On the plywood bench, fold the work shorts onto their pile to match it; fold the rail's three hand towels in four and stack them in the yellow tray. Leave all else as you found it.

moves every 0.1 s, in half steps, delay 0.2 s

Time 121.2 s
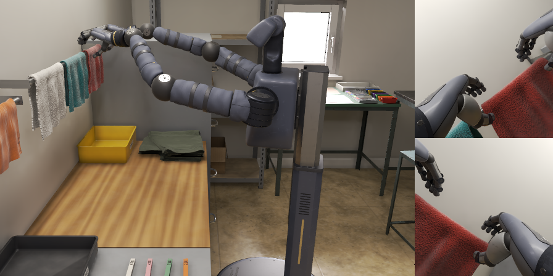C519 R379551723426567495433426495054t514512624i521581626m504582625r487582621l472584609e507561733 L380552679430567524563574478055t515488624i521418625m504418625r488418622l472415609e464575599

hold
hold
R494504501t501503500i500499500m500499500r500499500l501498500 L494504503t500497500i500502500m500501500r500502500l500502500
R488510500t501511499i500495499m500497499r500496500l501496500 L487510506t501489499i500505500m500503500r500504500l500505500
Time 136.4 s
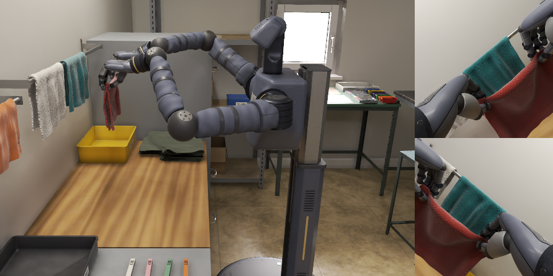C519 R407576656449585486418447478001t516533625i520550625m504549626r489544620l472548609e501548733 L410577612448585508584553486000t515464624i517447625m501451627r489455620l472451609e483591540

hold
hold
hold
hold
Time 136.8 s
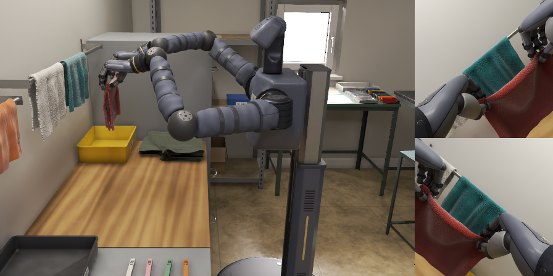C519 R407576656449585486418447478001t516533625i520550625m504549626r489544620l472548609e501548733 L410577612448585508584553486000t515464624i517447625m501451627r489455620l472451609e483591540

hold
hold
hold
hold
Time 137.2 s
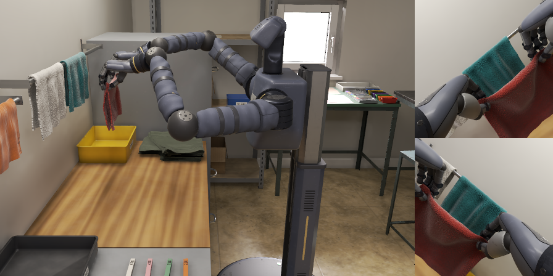C519 R407576656449585486418447478001t516533625i520550625m504549626r489544620l472548609e501548733 L410577612448585508584553486000t515464624i517447625m501451627r489455620l472451609e483591540

hold
hold
hold
hold
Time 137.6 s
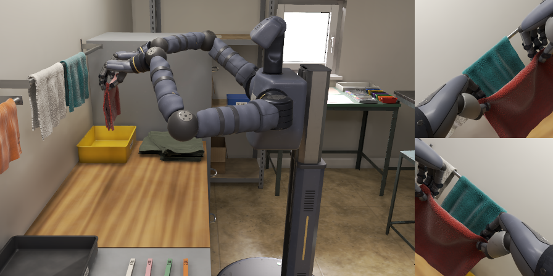C519 R407576656449585486418447478001t516533625i520550625m504549626r489544620l472548609e501548733 L410577612448585508584553486000t515464624i517447625m501451627r489455620l472451609e483591540

hold
hold
hold
hold
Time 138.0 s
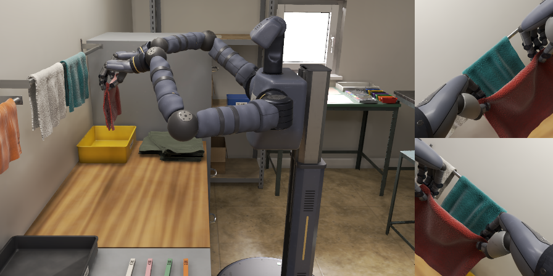C519 R407576656449585486418447478001t516533625i520550625m504549626r489544620l472548609e501548733 L410577612448585508584553486000t515464624i517447625m501451627r489455620l472451609e483591540

hold
R498514498 L496514497
R495530495 L493530495
R491548493500502498500 L487548492500502498500
R489560490 L483558490
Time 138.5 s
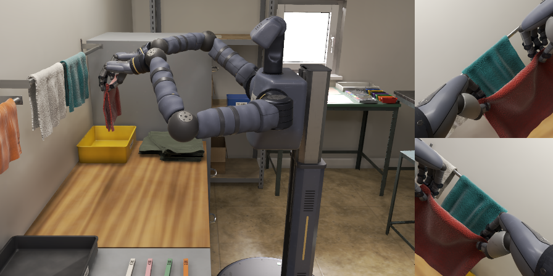C519 R407579656449585486418447478001t516533625i520550625m504549626r489544620l472548609e500550733 L409580611448585508584553486000t515464624i517447625m501451627r489455620l472451609e483593540

R487568490e477528493 L483566490500502498500
R487568492500502500500e477526491 L483566492
R489566492500502498500 L485566492
R489566492500502498500 L485566494500502498500
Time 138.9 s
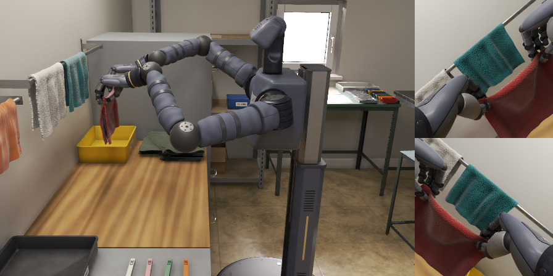C519 R404593654450586487417448479001t516533625i520550625m504549626r489544620l472548609e495555731 L406593609449585509584552485000t515464624i517447625m501451627r489455620l472451609e485601537

R489566494 L485566494
R486566496500502500500 L483566494e509528495
R486566498500502498500e481532489 L484568496498500498500e509526495
R488568498e482532487 L484568498498502498500e510528497
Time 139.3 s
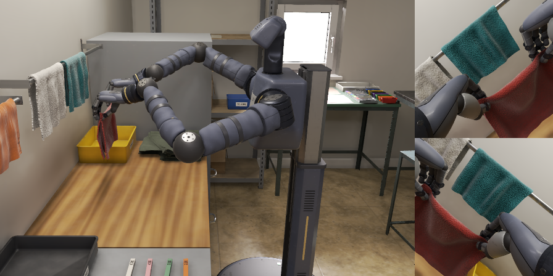C519 R401607653451586488416449480001t516533625i520550625m504549626r489544620l472548609e490563730 L402607608450586510584551484000t515464624i517447625m501451627r489455620l472451609e487608535

R486568498 L484566500e510530499
R484570500 L484568500
R484568500 L484570500
R486568500 L486568500
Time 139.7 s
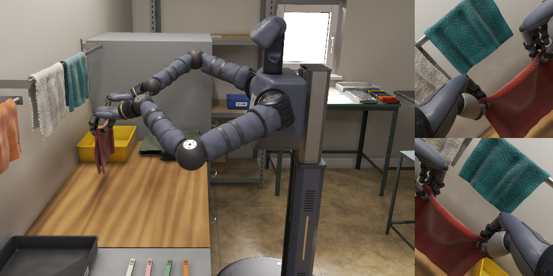C519 R398622652451587488416450480001t516533625i520550625m504549626r489544620l472548609e486571728 L399622608451586510585550483000t515464624i517447625m501451627r489455620l472451609e489614536

R496562499e489538492 L496562499
R510556499 L510556499
R534548501 L534550501
R554544504 L554544502
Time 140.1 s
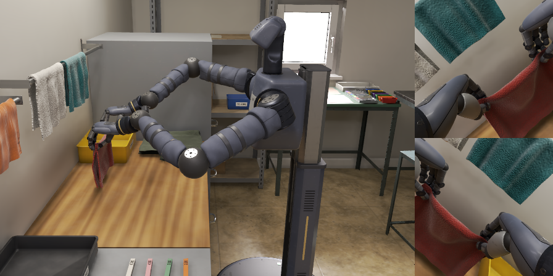C519 R397636652451587488416450480001t516533625i520550625m504549626r489544620l472548609e484580727 L398636608451587510585550483000t515464624i517447625m501451627r489455620l472451609e492621536

R562536503 L564538501e532526474
R564532501500500502500 L564532501502500502500e532522474
R564532501 L563530499
R563532501500500502500e511522520 L563532501
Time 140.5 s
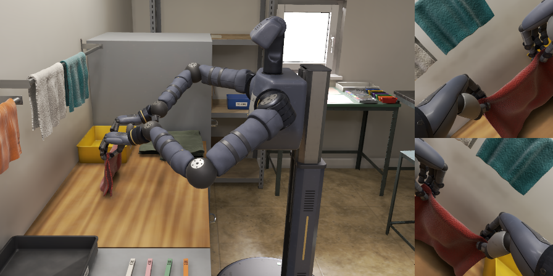C519 R409644653451586488416449480001t516533625i520550625m504549626r489544620l472548609e487587732 L410644608450586510584551484000t515464624i517447625m501451627r489455620l472451609e498627531

R561534500e508520513 L560532502500500502500e519514491
R558538502500500502500e509524511 L558536502e534526485
R556540502500500502500 L557540500500500502500e540534487
R554542502500500502500 L555544500502500502500e540532489
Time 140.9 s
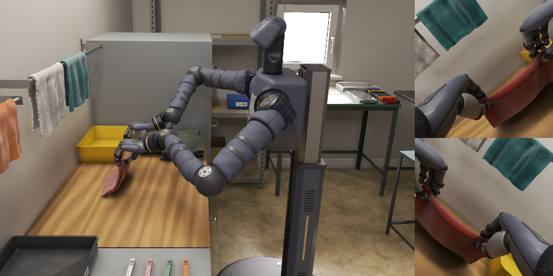C519 R422651653449585488417448481001t516533625i520550625m504549626r489544620l472548609e489592735 L423651608448585510584552484000t515464624i517447625m501451627r489455620l472451609e505633527

R554546502499500504500 L552544501
R552546501 L552546501500500502500
R552548501500500502500 L552548501499500504500
R550548501500500502500e505534497 L550548501501500504500
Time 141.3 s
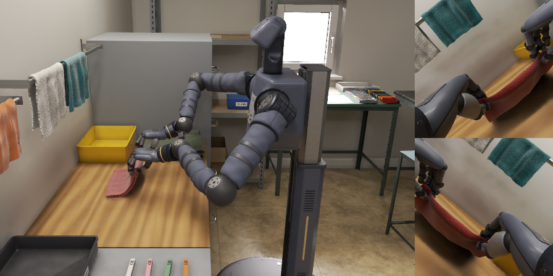C519 R432659653447584488418446481001t516533625i520550625m504549626r489544620l472548609e491598737 L433659609447584511583554484000t515464624i517447625m501451627r489455620l472451609e512638526

R549550499499500504500 L548550501501500504500
R545548498499500504500 L546550500
R538542501 L538542501500500502500e529516496
R528530502500500502500 L526530502
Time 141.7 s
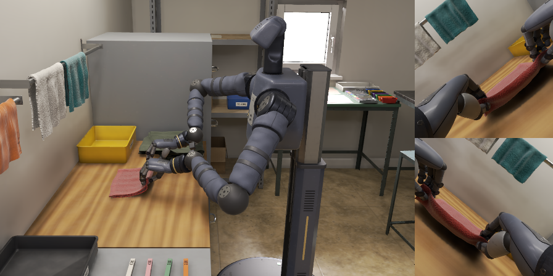C519 R443670653445583487419444481001t516533625i520550625m504549626r489544620l472548609e492606736 L444670609445583511581556484000t515464624i517447625m501451627r489455620l472451609e521644524

R514516500 L512516500
hold
hold
hold
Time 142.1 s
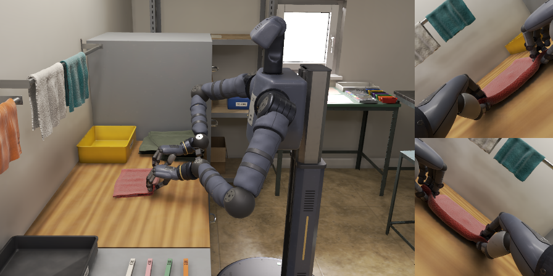C519 R448675653444582487420443481001t516533625i520550625m504549626r489544620l472548609e493612736 L448675609444582511581557484000t515464624i517447625m501451627r489455620l472451609e525646524

R500500502t502529488i499485493m500492495r499502500 Lt503474489i503515494m503509494r499499500
Rt501520494i500493497m500498498r499506501l499504500 Lt502483495i503509497m503503497r499495501l500496501
Rt500509498i501503499m500504499r499509501l499506500 Lt500494499i502500499m502496499r499492501l500494500
Rt500504500i501506500m501506500r500509501l500508500 Lt499499500i501498499m501495498r500491501l501494500
Rt499504499i500504499m500505499r500507501 Li501499499m501496498r500493501l500494500
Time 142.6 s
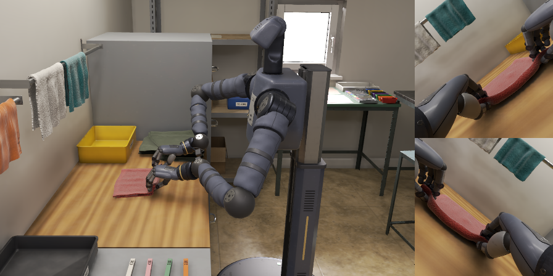C519 R447675654444582487420443481003t516534625i521553626m504552626r488549620l472551609e494612736 L448675609444582511581557484002t516463624i520445626m503447627r488451621l472448609e525646524

Rt499503500m500503499l500504500 Lt498499500m501498498
Rt499500500i499503499m500505499r500505501l500505500 L502500500t498502500i500498500m501496499r500496500l500495500
R502498500t499499500 L502498500i500497500m501496499
Rt499495500i499505500m501505500r500506500l500506500 L502498500t499505500i500494500m501494500r500495500l500495500
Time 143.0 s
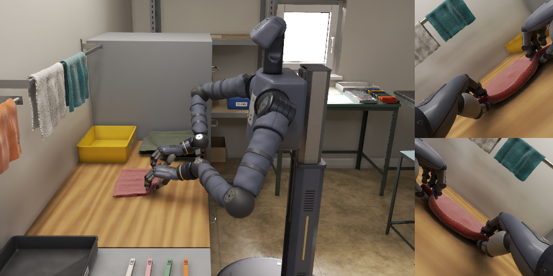C519 R447675654444582487420443481006t515537625i521558625m504558625r488556622l472558609e494612736 L448675609444582511581557484006t515464625i521443625m504442625r488443622l472441609e525646524

R502496500i500503500m500502500 L502498500t500504500i500497500m500497501
R504496499t500494500i501504501m500503501r500505500l500505500 L504498499t501505500i500496500m499496501r500494500l500494500
R508496499 L508496499l500496500
R510498501t501495500i500504500m500505500r500505500l500505500 L510496499t501505500i500495500m499496500r500494500l500495500
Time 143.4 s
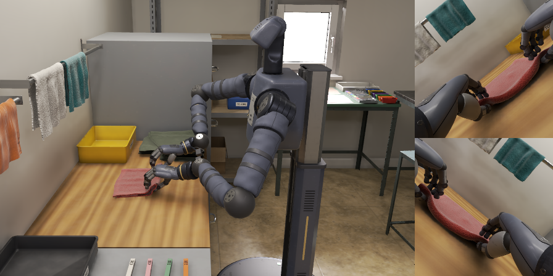C519 R448674654444582487420443481016t514532625i521563625m504562625r488563622l472564609e494612736 L449675609444582511581557484016t514469625i521438625m505437625r488438622l472436609e526646524

R514496504i500503500 L512496498m500497500
R518490504t500495500i500505500m500505500r500505500l500505500e501494504 L519490497t500505500i500495500m500496500r500496500l500495500
R524478503e501488506 L525480493
R522466501500498500500t500496500i500504500m500503500r500504500l500504500e504482513 L526466488t500503500i500497500m500497500r500497500l500496500
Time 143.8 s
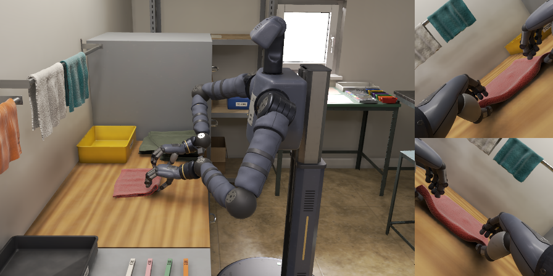C519 R451673654444582487420443481025t515527625i521567625m504568625r488568622l472570609e494612737 L452673608444582511581557484026t515474625i521433625m504433625r488432622l472430609e527646523

R518460503502492498500r500502500l500502500e507470519 L521454481t500502500l500498500
R506462499503486494500t500497500i500502500m500502500r500502500l500502500 L512450475t500502500i500498500m500498500r500498500l500498500
R495474495505478491500m500502500 L500454472500502500500l500499500
R484482488508472489500t500498500i500502500m500502500r500502500l500502500 L490460468500502498500t500502500i500498500m500498500r500499500l500499500
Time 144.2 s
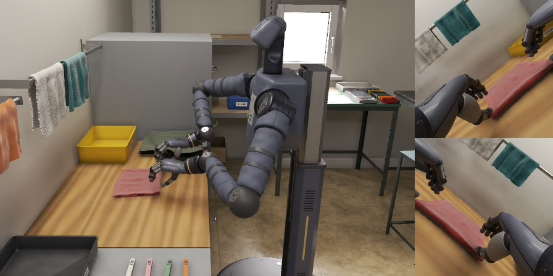C519 R454666654446583485420445476033t515523625i521571625m504571625r488571622l473573609e496606741 L456665605444582511581557484032t515477624i521430625m504430625r488429622l472427609e528642518

R476486483508468487500m500502500l500502500 L484464468m500499500r500499500
R473486478508468487500t500498500i500502500m500502500r500503500l500503500 L481464465500502498500m500499500r500499500l500499500e496456469
R471486478508470489500r500502500l500502500 L479466465t500501500r500499500e496452469
R467488473508470489500t500497500i500502500m500502500r500502500l500502500 L477468462498502498500t500501500i500499500m500499500r500498500l500498500
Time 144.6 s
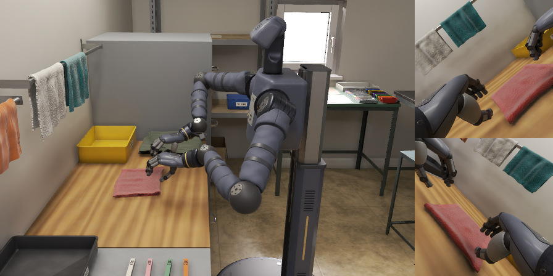C519 R450663651458588480423453456037t515521625i521573626m504573625r488574622l473576609e496595744 L453657598445583512581556483035t515478624i521428625m504428625r488428622l472426609e528634511

R466490471506470487500e479446477 L475470464r500499500l500499500
R468492471506470487500t500497500i500503500m500502500r500502500l500502500e474446466 L472470466500500498500t500502500i500499500m500498500r500499500l500499500
R470494471508470489500i500502500m500502500 L472470470500500498500m500499500l500499500
R471494474508470489500t501498500i500502500m500502500r500502500l500502500 L473466476500502498500i500499500m500499500r500499500
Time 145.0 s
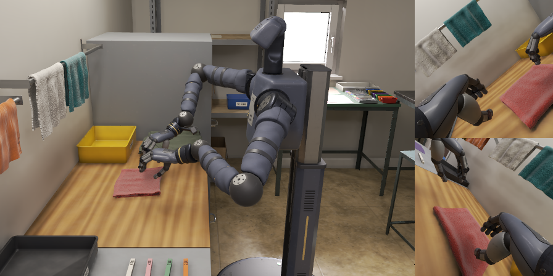C519 R444661645471593477431463438042t514518625i521575626m504575625r488576622l473578609e492584739 L448650590447584512582555482037t515479624i521427625m504427625r488426622l472424609e528625506

R475496476508470489500 L476466481r500499500l500499500
R479498479509470491500t500499500i500501500m500501500r500502500l500502500 L476466483t500501500i500499500m500499500r500499500l500499500
R482502481511468493500t500499500m500501500 L476466484r500499500
R482506481511468495500t500499500i500501500m500501500 L476464486i499499500m500499500r500499500l500499500
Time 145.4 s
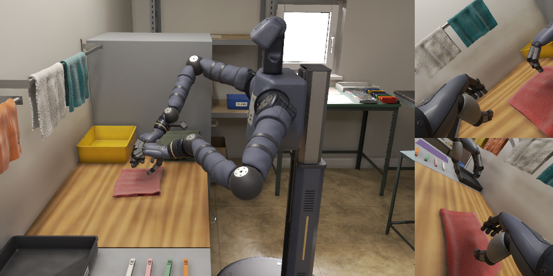C519 R439660640483596477445472422046t515517625i521577626m504577625r488578622l473580609e486575729 L443643586448584512582554481040t515480624i522426625m504426625r488425622l472423609e527619504

R482510481513470496500t500499500m500501500 L473462488500500502500
R484512482513470496500t500499500i500501500m500501500r500501500l500501500 L473464490t500501500i500499500m500499500r500499500l500499500
R486514482513470496500t500499500i500501500 L473464490
R488520482511470495500t500498500i500502500m500501500r500501500 L473462490502500502500t501501500i500499500m500499500r500499500l500499500
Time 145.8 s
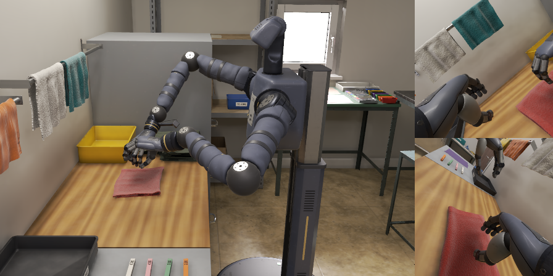C519 R435662636491598483464481409048t515516625i521578626m504578625r488579622l473581609e482569717 L437635583447584512582554481041t514481624i521425625m504425625r487424622l472422609e525616503

R486522482510468497500t500499500i500501500 L471462492
R486526482512468498500t500499500i500501500m500501500r500501500l500501500 L471462494500500502500t500501500i500499500m500499500r500499500l500499500
R488526482513470496500t500499500m500501500e482530453 L468462496500500502500t500501500
R492524485511474495500i500501500r500501500e485536464 L472468496
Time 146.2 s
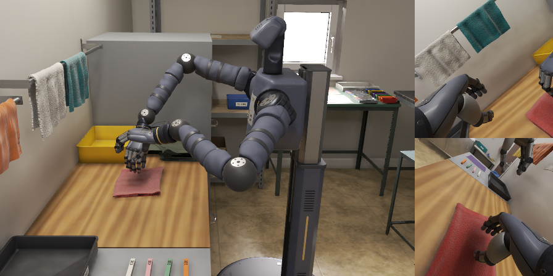C519 R433667632497599490486490402050t515514625i521579626m504579625r487580622l473582609e477571705 L431627581446583513581555482043t515482624i521424625m504424626r487423622l472422609e522613504

R493520491506480497500e489532474 L480474497500500502500
R497512494504486499500e496520485 L488484500
hold
R500502500 L500498500
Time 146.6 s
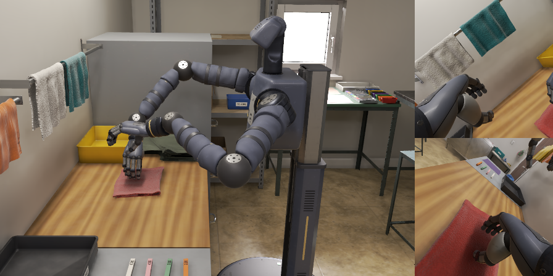C519 R431671630501600496501496400051t515514625i521580626m504580625r487580622l473582609e475578699 L426622580445583513581556482044t515483624i521424625m504423626r487423622l472421609e519611505

hold
hold
hold
R502508500
R506518501500500502500
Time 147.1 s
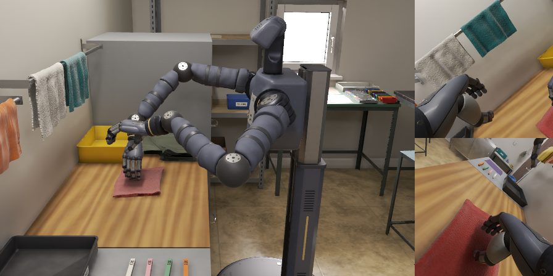C519 R431672630501600496502496400051t515514625i521580626m504580625r487581622l473582609e475578699 L426621580445583513581556482044t515483624i521424625m504423626r487423622l472421609e518611505

R506524501e499520508
R506522501e499524510
R504514501
R502506500
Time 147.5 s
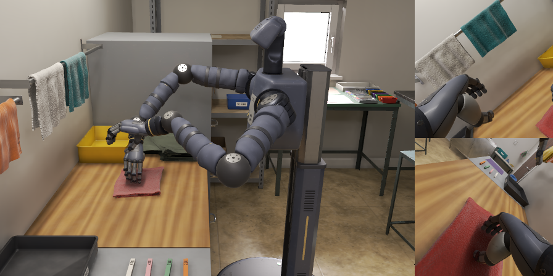C519 R432676630500600496502496400051t515514625i521580626m504580625r487581622l473582609e475582700 L426621580445583513581556482044t515483624i521424625m504423626r487423622l472421609e518611505

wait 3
R500502500
hold
R500504500t501499500
hold
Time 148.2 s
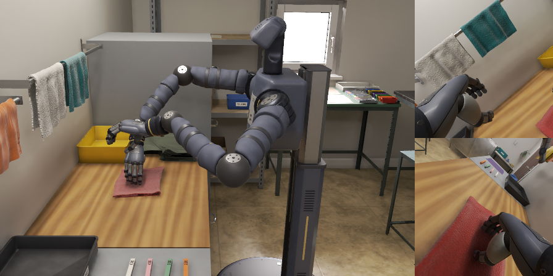C519 R433677630500600496502496400051t515514624i521580626m504580625r487581622l473582609e475583700 L426621580445583513581556482044t515483624i521424625m504423626r487423622l472421609e518612505

hold
R502504500
hold
Rr500497500l500497500
Rt501510499i499495499m500497499r500494500l500494500
R500504500t502520497i499490499m500495499
Rt502527495i499486498m500492499r500496500
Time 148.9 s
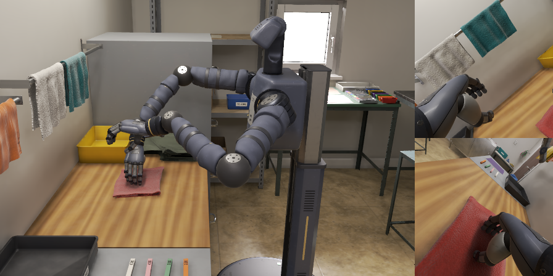C519 R433677630500600496502496400052t515513624i521580626m504580625r487580622l473582609e475583700 L426621580445583513581556482044t515483624i521424625m504423626r487423622l472421609e518612505

R500504500t502522495i500487498m500492499r500496500l500496500
Rt500510498m500493500r500493500l500493500
R500502500t499499501i500496500m500495500r500492500l500492500
R500504500t499495502i500499500r500493500l500493500
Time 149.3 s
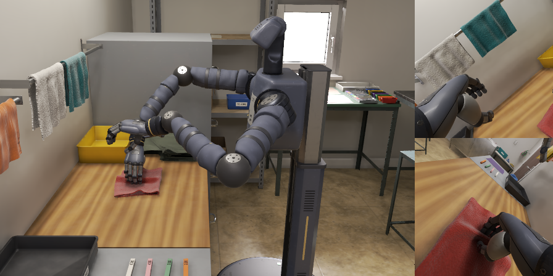C519 R433677630500600496502496400015t517539620i520566624m504571624r487573622l473575609e475583700 L426621580445583513581556482044t515483624i521424625m504423626r487423622l472421609e518612505

Rt499494502i500500501r500495500
Rt499494502l500497500
Rt499494502i500501501m500499501
Rt500493502i500503501m500501501r500501500l499501500
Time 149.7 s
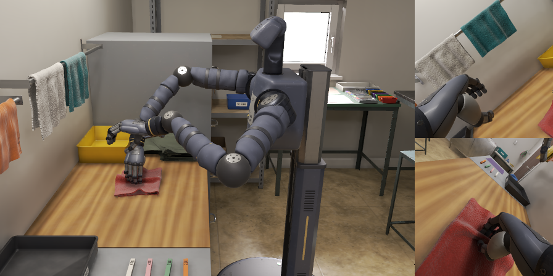C519 R433677630500600496502496400016t516535622i520565624m504568624r487565622l473567609e475584700 L426621580445583513581556482044t515483624i521424625m504423626r487423622l472421609e518612505

Rt500490502i500506501m500503501r500506500l499507500
Rt500488502i501508501m500505501r500509500l500510500
Rt499489501m500505500r500508500
Rt499490501i501506500m500505500
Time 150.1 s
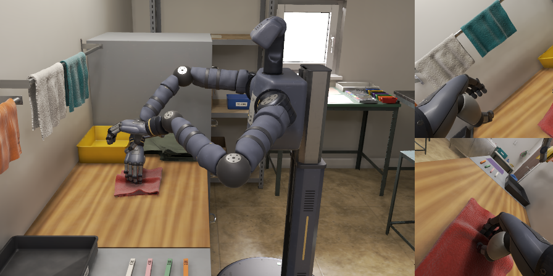C519 R433677630500600496502496400024t516529623i520568625m504569625r487568622l472570610e475583700 L426621580445583513581556482044t515483624i521424625m504423626r487423622l472421609e518612505

Rt499491500i500505500
hold
Rt500498501i500499501m500498501r500498500l500498500
Rt501511499i500495500m500498500r500495500l500495500
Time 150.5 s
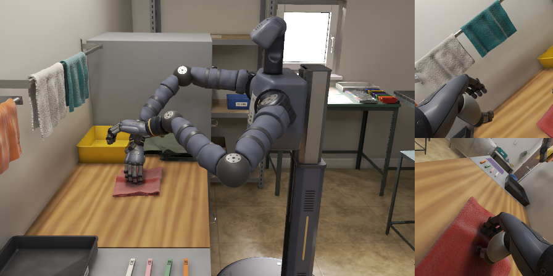C519 R433677630500600496502496400036t515522624i521573625m504574625r487574622l473576609e475583700 L426621580445583513581556482044t515483624i521424625m504423626r487423622l472421609e518612505

Rt502524495i499488498m500494499
Rt504535488i499482495m500491497r500496500
Rt503527490m500491498r500497500l500497500
Rt501512496i500491498r500496500l500495500
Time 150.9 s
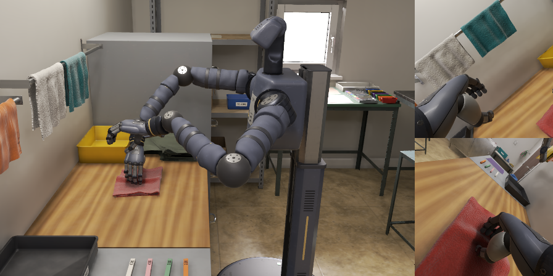C519 R433677630500600496502496400018t516536622i521567624m504570624r487569622l473571609e475584700 L426621580445583513581556482044t515483624i521424625m504423626r487423622l472421609e518612505

Rt499506498i500492498r500496500
Rt499505498i500491498m501495499r500496500l500496500
R500506502t499508497i500490497m501495499r500496500l500497500
Rt500512495i500488497m500494499
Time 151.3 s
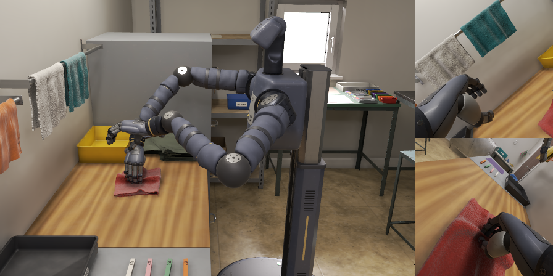C519 R433677630500600496502496400006t518544619i520564624m504566624r487565622l473567609e475584700 L426621580445583513581556482044t515483624i521424625m504423626r487423622l472421609e518612505

Rt500516493i500486496m500493498
Rt500518492i500485495m500492498r500498499l500499500
Rt501519491i500484495m501492498r500497499l500498500
Ri500483494m501491497
Rt500520490r500497500l500498500
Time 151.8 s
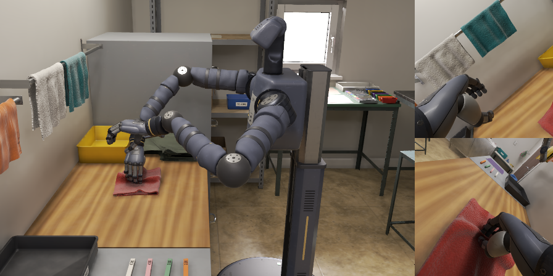C519 R433677630500600496502496400004t519545620i521563625m504564624r487562622l473563609e475584700 L426621580445583513581556482044t515483624i521424625m504423626r487423622l472421609e518612505

Rt500520490i499482494m500491497l500498500
R502508500
hold
R500506502t501521489m500490496r500498500l499499500
Ri500482493
Rm501490497
Rr500498499
R500508502
